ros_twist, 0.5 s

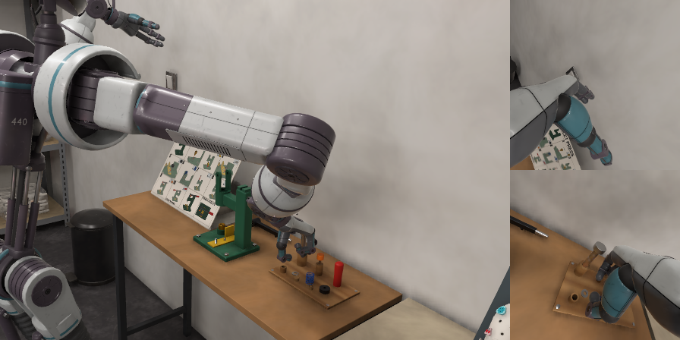R 515 -480 61, 2 -5 -100, 89 -45 4, 17, tips 24 32 133, 26 84 135, 8 54 93. L 756 336 645, 48 -84 -27, -71 -55 44, 119, tips 21 14 152, 30 -130 154, 6 -130 154. Base. Camera -735 -1159 837, 78 53 -33, 57 -82 5

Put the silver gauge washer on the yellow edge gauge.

right_twist: {linear: {x: 0.002, y: 0.001, z: -0.085}, angular: {x: 0.00, y: 0.00, z: 0.00}}
right_gripper: {position: 0.017}
right_thumb: {thumb_x: 0.000, thumb_y: 0.000, thumb_z: 0.000}
right_index: {index_x: 0.000, index_y: 0.000, index_z: 0.000}
right_middle: {middle_x: 0.000, middle_y: 0.000, middle_z: 0.000}
left_twist: {linear: {x: 0.000, y: 0.000, z: 0.000}, angular: {x: 0.00, y: 0.00, z: 0.00}}
left_gripper: {position: 0.119}
left_thumb: {thumb_x: 0.000, thumb_y: 0.000, thumb_z: 0.000}
left_index: {index_x: 0.000, index_y: 0.000, index_z: 0.000}
left_middle: {middle_x: 0.000, middle_y: 0.000, middle_z: 0.000}
cmd_vel: {linear: {x: 0.000, y: 0.000}, angular: {z: 0.000}}
